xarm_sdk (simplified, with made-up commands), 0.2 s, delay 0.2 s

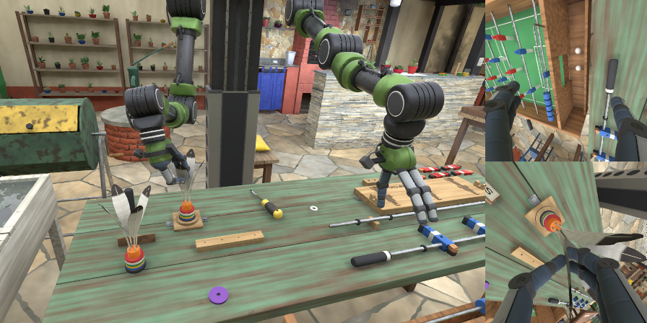R 495 -273 182, -28 46 -84, -84 31 45, 0, tips 0 -8 145, 12 6 146, -12 7 146. L 803 189 237, 41 10 -91, -91 13 -40, 126, tips 0 75 145, 12 -74 147, -12 -74 147. Base. Camera 1215 -296 571, -87 24 -42, 24 97 6
right.set_servo_cartesian([494.7, -273.4, 181.8, 151.6, 17.5, -119.5])
right.set_gripper_position(0)
right.move_thumb(0.0, -7.6, 144.6)
right.move_index(11.5, 6.4, 146.4)
right.move_middle(-11.5, 6.9, 146.5)
left.set_servo_cartesian([803.1, 189.2, 236.7, -156.3, 8.0, -94.4])
left.set_gripper_position(850)
left.move_thumb(0.0, 75.2, 145.4)
left.move_index(11.5, -74.1, 146.5)
left.move_middle(-11.5, -74.1, 146.5)
base.move(0.0, 0.0, 0.0)

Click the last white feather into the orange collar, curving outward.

right.set_servo_cartesian([494.8, -273.3, 171.7, 151.6, 17.5, -119.5])
right.move_thumb(0.0, 3.1, 139.4)
right.move_index(11.5, -3.2, 142.5)
right.move_middle(-11.5, -1.7, 142.0)
left.set_servo_cartesian([802.9, 189.2, 236.8, -156.3, 8.0, -94.4])
base.move(0.1, 0.1, 0.0)
